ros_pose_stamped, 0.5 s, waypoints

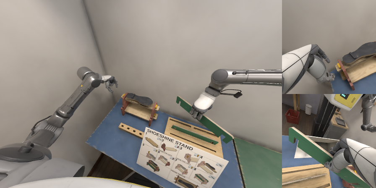R 489 -252 323, 1 -15 -99, -70 70 -12, 4, tips 16 38 134, 24 58 136, 6 58 135, -11 57 131. L 628 332 313, 4 -22 -98, -97 21 -9, 25, tips 14 -22 134, 16 -80 136, 7 -47 80, -11 -43 71. Base. Camera 136 17 803, 69 14 -71, 20 -98 0
right_pose: {position: {x: 0.4891, y: -0.2522, z: 0.3235}, orientation: {x: 0.381, y: -0.922, z: 0.072, w: 0.022}}
right_gripper: {position: 0.0036}
right_thumb: {thumb_x: 0.0165, thumb_y: 0.0380, thumb_z: 0.1340}
right_index: {index_x: 0.0243, index_y: 0.0578, index_z: 0.1359}
right_middle: {middle_x: 0.0063, middle_y: 0.0577, middle_z: 0.1350}
right_ring: {ring_x: -0.0113, ring_y: 0.0569, ring_z: 0.1314}
left_pose: {position: {x: 0.6278, y: 0.3319, z: 0.3130}, orientation: {x: 0.622, y: -0.775, z: 0.098, w: 0.052}}
left_gripper: {position: 0.0255}
left_thumb: {thumb_x: 0.0138, thumb_y: -0.0215, thumb_z: 0.1339}
left_index: {index_x: 0.0165, index_y: -0.0798, index_z: 0.1356}
left_middle: {middle_x: 0.0071, middle_y: -0.0466, middle_z: 0.0801}
left_ring: {ring_x: -0.0106, ring_y: -0.0435, ring_z: 0.0710}
base: {forward: 0.0000, left: 0.0000, turn_left: 0.000}

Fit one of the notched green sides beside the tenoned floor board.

right_pose: {position: {x: 0.4950, y: -0.2094, z: 0.3551}, orientation: {x: 0.113, y: -0.985, z: 0.125, w: 0.036}}
right_gripper: {position: 0.0000}
right_thumb: {thumb_x: 0.0125, thumb_y: 0.0610, thumb_z: 0.1250}
right_index: {index_x: 0.0218, index_y: 0.0433, index_z: 0.1297}
right_middle: {middle_x: 0.0058, middle_y: 0.0531, middle_z: 0.1323}
right_ring: {ring_x: -0.0112, ring_y: 0.0534, ring_z: 0.1298}
left_pose: {position: {x: 0.6279, y: 0.3320, z: 0.3129}, orientation: {x: 0.622, y: -0.775, z: 0.099, w: 0.053}}
left_gripper: {position: 0.0254}
left_thumb: {thumb_x: 0.0136, thumb_y: -0.0211, thumb_z: 0.1339}
left_index: {index_x: 0.0164, index_y: -0.0797, index_z: 0.1356}
left_middle: {middle_x: 0.0072, middle_y: -0.0467, middle_z: 0.0795}
left_ring: {ring_x: -0.0106, ring_y: -0.0435, ring_z: 0.0706}
